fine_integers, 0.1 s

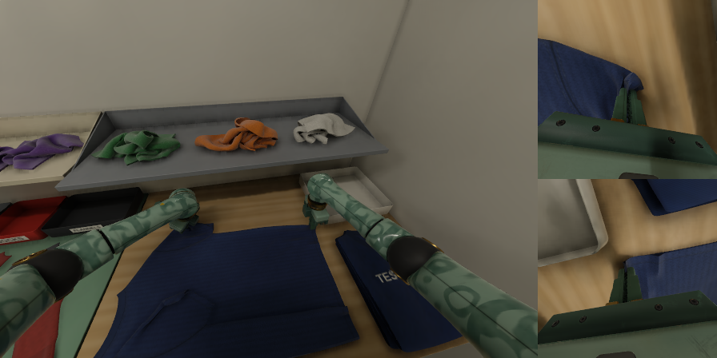R 554 -171 47, -2 -2 -100, -98 -19 2, 3. L 567 330 37, 28 32 -91, 93 -34 17, 4. Base. Head 0 40. Camera 132 0 640, 77 0 -64, 0 -100 0
55449,-17100,4665,24085,-19769,-78,314,56710,33021,3677,-24139,-17435,-6421,425,0,0,0,-7,6994

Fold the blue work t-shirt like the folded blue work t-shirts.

54658,-17277,5179,24363,-20017,305,584,54612,32687,5429,-23965,-18427,-7419,594,13,-7,-1,-9,6994
